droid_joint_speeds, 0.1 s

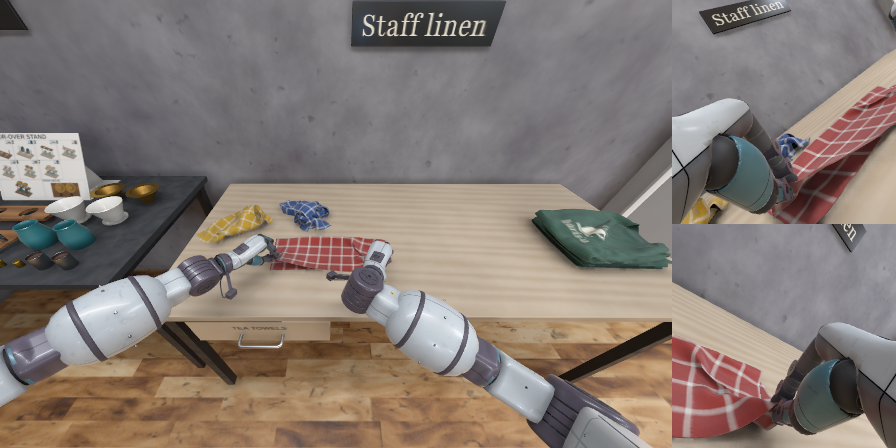R joints 51 31 -55 114 -28 -95 78, 705 -150 857, 45 -26 -86, 75 -42 52, 0, tips 22 52 154, 30 66 156, 4 59 153. L joints 52 59 -53 103 39 -6 21, 742 224 850, 48 -34 -81, -66 46 -59, 0, tips 18 -52 153, 30 -62 155, 3 -62 154. Torso joints 482. Base. Head 0 40. Camera 200 0 1454, 76 0 -64, 0 -100 0

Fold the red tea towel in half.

[0.08, 0.13, 0.11, 0.05, 0.20, 0.31, -0.11, 1.00, 0.000, 0.000, 0.000, 0.000, 0.000, 0.000, 0.000, 0.000, 0.000, 0.19, 0.04, -0.11, 0.00, 0.10, -0.04, 0.01, 1.00, 0.000, 0.000, 0.000, 0.000, 0.000, 0.000, 0.000, 0.000, 0.000, 0.000, 0.000, 0.000, 0.00, 0.00, 0.00]
